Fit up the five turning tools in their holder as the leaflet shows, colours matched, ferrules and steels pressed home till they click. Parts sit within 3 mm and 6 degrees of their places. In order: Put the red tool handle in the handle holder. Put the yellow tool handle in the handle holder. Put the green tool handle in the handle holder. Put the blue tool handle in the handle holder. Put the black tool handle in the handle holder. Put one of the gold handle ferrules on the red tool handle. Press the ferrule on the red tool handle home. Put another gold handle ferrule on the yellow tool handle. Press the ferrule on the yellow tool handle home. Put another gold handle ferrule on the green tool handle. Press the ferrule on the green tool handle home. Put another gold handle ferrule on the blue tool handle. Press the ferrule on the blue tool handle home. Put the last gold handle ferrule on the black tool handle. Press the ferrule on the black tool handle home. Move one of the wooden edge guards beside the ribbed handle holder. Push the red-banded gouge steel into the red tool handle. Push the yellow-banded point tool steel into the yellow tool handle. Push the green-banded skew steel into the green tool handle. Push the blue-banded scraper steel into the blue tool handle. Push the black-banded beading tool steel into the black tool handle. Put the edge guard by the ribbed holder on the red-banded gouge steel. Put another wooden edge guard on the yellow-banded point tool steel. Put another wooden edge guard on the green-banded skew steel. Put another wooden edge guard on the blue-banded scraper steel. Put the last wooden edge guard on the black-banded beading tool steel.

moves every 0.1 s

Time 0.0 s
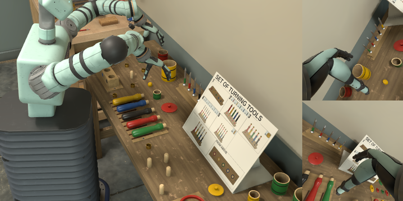C536 R504725604500600500600500505080t513490603i518589604m503590605e468654534 L500727684500600500400500495080t513510603i520411604m505411605e426700735

R499499499 L499498499
hold
Li501500500
Lm501500500
Li502500500m502500500
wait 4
R499497497 L499498498500501500500i500501500
R499491491500504500500 L499498495500504500500t500494501i500509501m500506500
R499485482500508500500 L499499490499508500500t500489501i500514501m500512500
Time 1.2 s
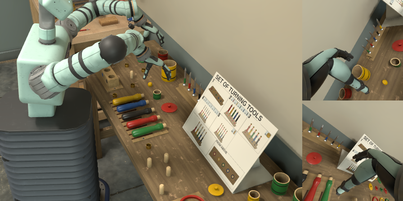C536 R504723602500600500600500501080t513490603i518589604m503590605e467653533 L500727683500600499400500499080t513508604i520416605m505413605e426701735

R499486467500510500500 L499503479498512501500t500488501i500514501m500512500
R499489455500512500500 L499507468498516501500t500488500i500512500m500512500
R499494449500513500500 L500511460499518501500t500488500i500510500m500512500
R499497447500512500500 L500514456498518501500t500490500i500504500m500510500
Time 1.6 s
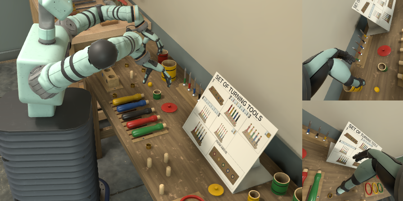C536 R504719582500600501599500483080t513490603i518589604m503590605e460651520 L500731668497600498403498524050t513493605i520431606m505429605e432707732

R500498447499511500500 L500517455497518501500t500494500i500503500m500505500e525528481
R500499447499512500500 L499518454498518501500i500502500e526529478
R499501448499512500500 L499519453498517501500t501488499i500508499m500505499e525527475
R499501448499512500500 L500520452497517501500t500498500i500501500m500502500e523527472
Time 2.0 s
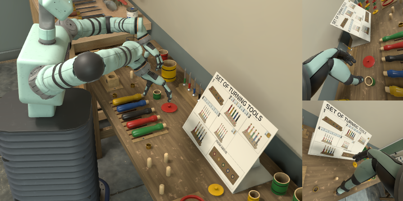C536 R504719560501600500594500466080t513490603i518589604m503590605e451652504 L500740648494600495413497549037t513485604i520436605m505434605e443718722

R499502448499512501500 L499521453497517501500t500489499i500505500m500507499e521526471
R499503448499512501500 L499522453498517501500t499505500i500497500m500499500e519526469
R499503449500512500500 L499522454498517501500e517525467
R500503453500512500500 L499523455497517500500
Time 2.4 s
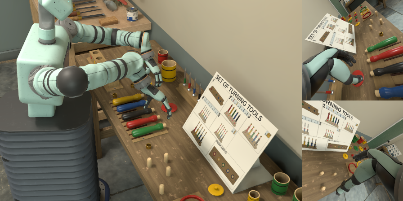C536 R504721540500600501588500452080t513490603i518589604m503590605e440657492 L500749630491599495427497568037t513485604i520435605m505435605e452729708

R499502466499511500500 L499525456497517500500
R499500480498509500500 L499526458498518501500i500499500
R499500491499505500500 L498527463498517501500
R499499498 L498526469497516501500
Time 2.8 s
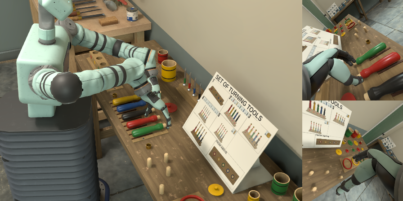C536 R504722529500600501581500441080t513490603i518589604m503590605e436660488 L499763609487599494450498587042t512488604i520434605m505434605e457737693

L497521479497513500500
L497515489498509500500
L498508497
hold
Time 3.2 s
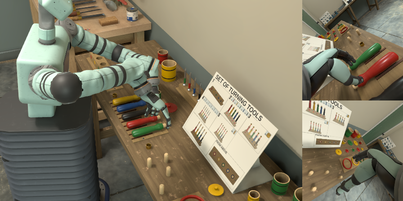C536 R504722529500600500581500441080t513490603i518589604m503590605e436660488 L499769604486599494460500592042t512488604i520433605m505434605e457741687

hold
hold
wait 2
R498497501 L498497501
hold
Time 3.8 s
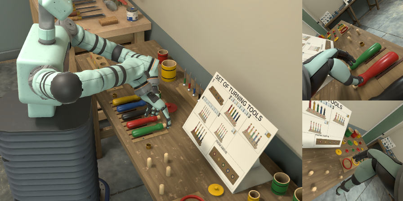C536 R504722529500600500581500441080t513490603i518589604m503590605e436659488 L499769604486599494460500592042t512488604i520433605m505434605e457741688

hold
R499498501 L499498501
hold
L499500501
L495507501
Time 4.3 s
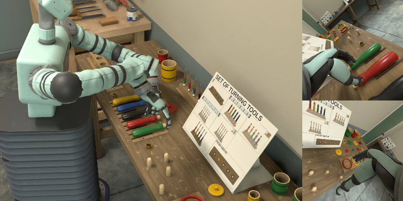C536 R504722529500600500581500441080t513490603i518589604m503590605e436659488 L498769604486599494460500592042t512488604i520433605m505434605e457741688

L492516502e491513499
L491522501e489516498
L492524500e489515497
L494520500
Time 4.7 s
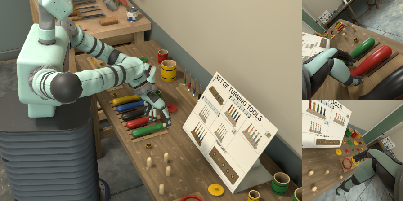C536 R504722529500600500581500441080t513490603i518589604m503590605e436660488 L495779604486599494460500592042t512488604i520433605m505434605e452748688

L496514500
L498507500
hold
L499499501
Lt500497500i500503500m500502500
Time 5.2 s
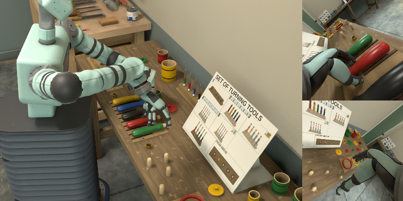C536 R504722529500600500581500441080t513490603i518589604m503590605e436660488 L495783604486599494460500592042t512488604i520434605m505434605e450750687

Lt500495500i500505500m500504500
hold
Lt500495500i500505500m500504500
Lt500496500i500504500m500504500
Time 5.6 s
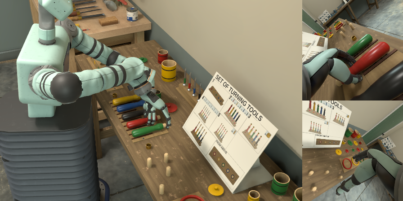C536 R504722529500600500581500441080t513490603i518589604m503590605e436660488 L495783604486599494460500592031t512483604i520439605m505438605e450750687

Lt500496500i500504500m500504500
Lt500496500i500504500m500504500
Lt500496500i500504500m500504500
Lt500496500i500504500m500504500
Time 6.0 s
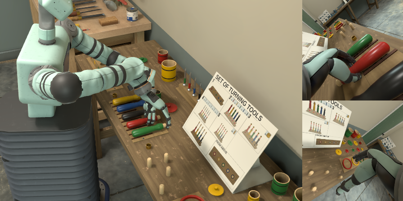C536 R504722529500600500581500441080t513490603i518589604m503590605e436660488 L495783604486599494460500592023t512479604i520443605m505443605e450750687

Lt500496500i500505500m500504500
Lt500501500i500499500m500504500
Li500499500m500504501
Lt501496499i500503499m500501500
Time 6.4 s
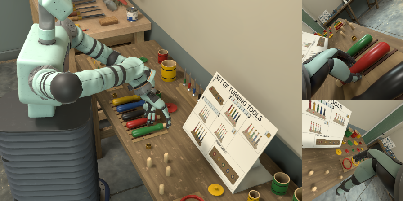C536 R504722529500600500581500441080t513490603i518589604m503590605e436660488 L495783604486599494460500592022t512480605i520443605m505446606e450750687

Lt501488497i499507498m500502498
Lt502482495i499509498m500505497
Lt502482495i499509498m500506497
hold
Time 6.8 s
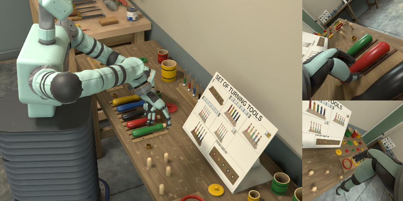C536 R504722529500600500581500441080t513490603i518589604m503590605e436660488 L495783604486599494460500592018t513477604i520445605m506446605e450750687

hold
hold
L499487501
L499474502501501499500
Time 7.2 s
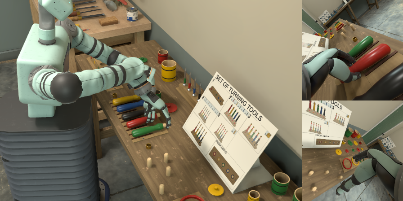C536 R504722529500600500581500441080t513490603i518589604m503590605e436660488 L495779604486599494460500592018t513477604i520445606m506446605e451749688

L499464506502501496500
L499458512502501493500
L498457523503501491500
L498460533504501489500e499481528
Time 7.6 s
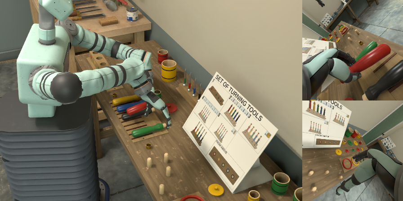C536 R504722529500600500581500441080t513490603i518589604m503590605e436660488 L495762612499600498461501592018t513477604i520445606m506446605e455740695

L498464540504502488500e492483531
L499468544504502488500
L499471546504501488500
L499474548504501488500
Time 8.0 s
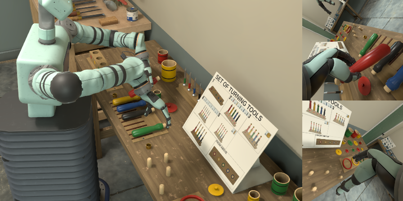C536 R504722529500600500581500441080t513490603i518589604m503590605e436659488 L496748631518598504464503593018t513477604i520445606m506446605e449732710

L499477549504502489500e475486533
L499478549504502489500e472488531
L500479550505501488500e468488529
L500481550505501487500e464489527
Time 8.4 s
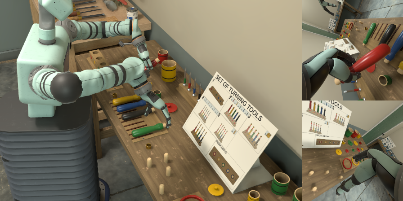C536 R504722529500600500581500441080t513490603i518589604m503590605e436660488 L496739653536593509467504594018t513477604i520445606m506446605e436726724

L499482551505502487500e461491524
L499483552505501487500e460494520
L499484551504501487500e460498516
L500486551505501487500e462503511
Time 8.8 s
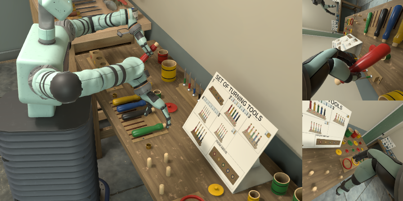C536 R504722529500600500581500441080t513490603i518589604m503590605e436660488 L497732676554583513470505595018t513476604i520445606m506446605e418724733

L500487550506501486500e465510505
R499498500 L499488546506501485500
L499493533504501487500
L499496519503500491500
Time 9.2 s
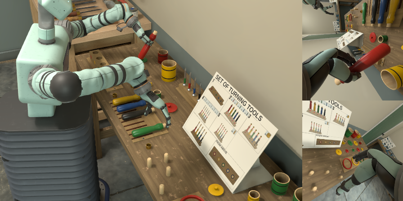C536 R504721529500600500581500441080t513490603i518589604m503590605e436659488 L498728693570570516473505596018t513476604i520445606m506446605e405729734

L500498508502500495500
hold
L499499500501499500500
hold
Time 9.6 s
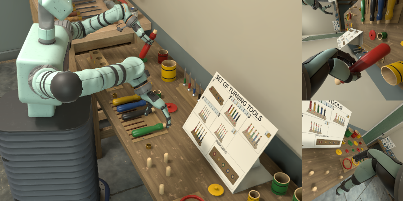C536 R504722529500600500581500441080t513490603i518589604m503590605e437659488 L498727694571568518473504596018t513476604i520445606m506446605e403731734

hold
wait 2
L499498499
L499498498
hold
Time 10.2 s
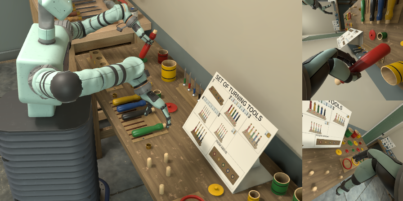C536 R504722529500600500581500441080t513490603i518589604m503590605e437659488 L498727694571568518473504596018t513476604i520445606m506446605e404731734

hold
Lt502485496i498510497
hold
B498498504
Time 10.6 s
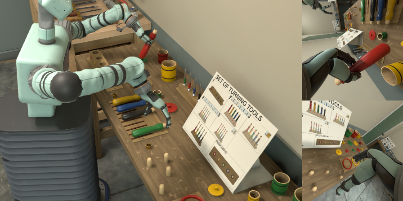C536 R504722530500600500581500441080t513490603i518589604m503590605e437659488 L498727694571568518472504596018t513477604i520445606m506446605e404731734

B491491516
B482482533
B475474548
B470468558
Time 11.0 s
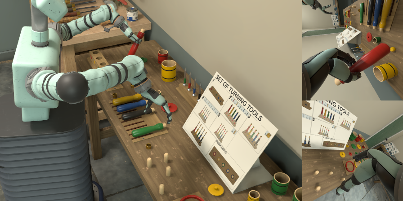C536 R504721535500600500587500451080t513490603i518589604m503590605e440660485 L479728697569568526462504592018t513477604i520445606m506446605e384731727

B466464563
B466463564
B469466560
B474473550
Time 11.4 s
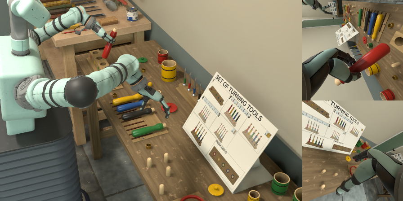C536 R502721541500600500595500468080t513490603i518589604m503590605e449659482 L446727695563568538445504583018t513477604i520445606m506446605e348731708

B482481535
B491490518
hold
hold
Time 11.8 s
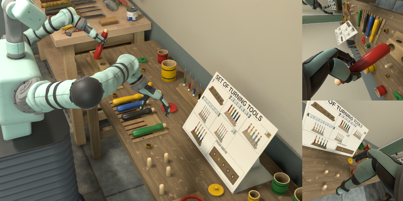C536 R502722543500600500596500473080t513490603i518589604m503590605e453659481 L439727695561568541441504581018t513477604i520445606m506446605e337731700

L499500502
hold
hold
hold
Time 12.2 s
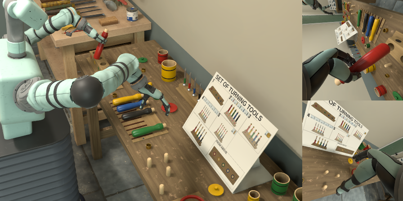C536 R501721543500600500596500473080t513490603i518589604m503590605e452659481 L439727695561568541441504581018t513477604i520445606m506446605e336731700

hold
hold
hold
L498498500
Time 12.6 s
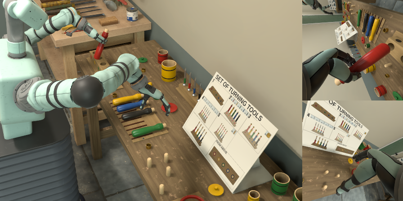C536 R502722543500600500596500473080t513490603i518589604m503590605e453659481 L439727695561568541441504581018t513477604i520445606m506446605e337731700

L495499506502500497500
L493500514505501494500
L489501526507501491500
L485503538508501490500
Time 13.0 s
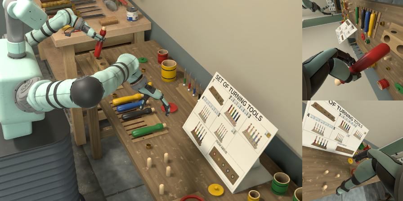C536 R502722543500600500596500473080t513490603i518589604m503590605e452659481 L436728704568558545443504582018t513477604i520445606m506446605e333737696

L482505544508501490500e493525482
L482506545508501489500
L482508545508501490500
L482509545509501490500
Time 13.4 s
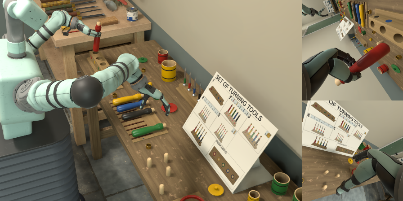C536 R501722543500600500596500473080t513490603i518589604m503590605e452659481 L429731722576543548445503584018t513477604i520445606m506446605e331746689

L483511544509501490500
L484514543508500490500
L484519540508500491500
L487522533507500491500
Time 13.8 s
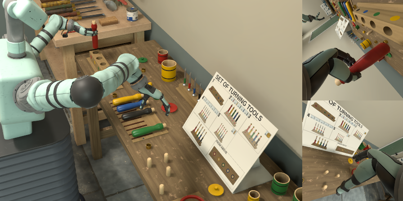C536 R502722543500600500596500473080t513490603i518589604m503590605e453659481 L422739743583523551447501585018t513477604i520445606m506446605e336752686

L491522522506500493500
L495519510504500496500
L498510503502500498500
hold
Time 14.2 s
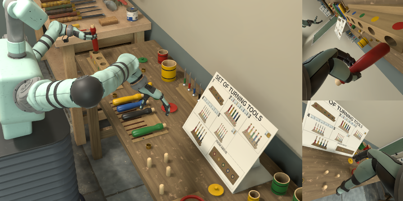C536 R502722543500600500596500473080t513490603i518589604m503590605e452659481 L420746748585515551448500586018t513477604i520445606m506446605e340755684

hold
hold
L500501499499499502500
L500504499498499504500
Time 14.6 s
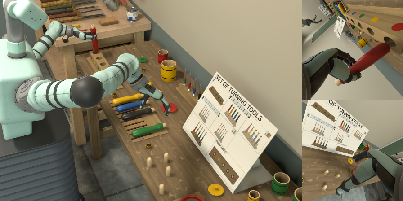C536 R501722543500600500596500473080t513490603i518589604m503590605e452659481 L420746748584517552447500585018t513477604i520445606m506446605e340755684

L500506498498500504500
L500508498
L500509499499500501500
L500508499
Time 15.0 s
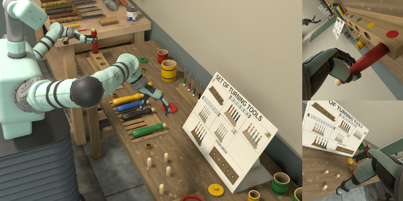C536 R501722543500600500596500473080t513490603i518589604m503590605e453659481 L421751748583521551447500585018t513477604i520445606m506446605e340755684

L500504499
L499500499
hold
hold
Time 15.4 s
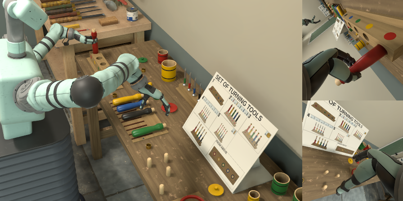C536 R501722543500600500596500473080t513490603i518589604m503590605e453659481 L420752748583521551447500585018t513477604i520445606m506446605e340755684

L499505499500501499500
L499513499
L500515499
L499514499
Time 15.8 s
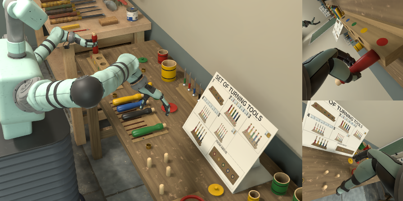C536 R502722543500600500596500473080t513490603i518589604m503590605e453659481 L421758748584521551448501586018t513477604i520445605m506446605e341757682

L499510498
L499506498t501489497i499507497m499504498
L499502499t500496499i500503499m500502499
Lt500501500i500499500m500499500
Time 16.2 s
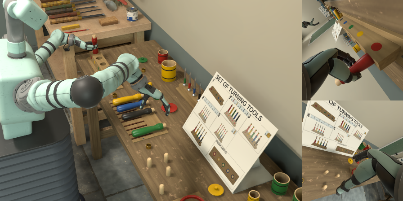C536 R501721543500600500596500473080t513490603i518589604m503590605e452659481 L420761748584521551448501586019t512477604i520445605m505446604e342758681

L500498499t500501500i500498500m500498500
Lt500501500i500498500m500498500
Lt500502500i500497500m500497500
Lt500506500i500494500m500495500
